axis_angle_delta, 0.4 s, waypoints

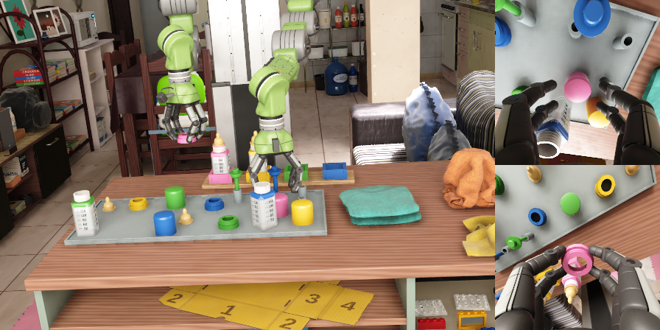R 469 -164 176, 1 0 -100, -51 -86 0, 32, tips 19 -24 146, 18 24 146, -18 24 146, -18 -24 146. L 661 74 79, -1 0 -100, -14 99 0, 63, tips 18 40 146, 18 -39 146, -18 -39 146, -18 39 146. Base. Camera 2099 88 594, -95 -5 -30, -3 100 -8

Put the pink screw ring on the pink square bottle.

right position: -6.7 6.3 0.5; rotation: 0.00 0.01 1.00 48.4; gripper: 1.8; thumb: -0.1 1.3 -0.4; index: 0.0 -1.9 -0.6; middle: 0.0 -1.8 -0.6; ring: 0.0 1.9 -0.6
left position: 0.0 -0.1 0.1; rotation: 0.16 -0.32 -0.94 0.5; thumb: 0.0 0.0 0.0; index: 0.0 0.1 0.0; middle: 0.0 0.1 0.0; ring: 0.0 0.0 0.0
base: 0.0 0.0 0.0
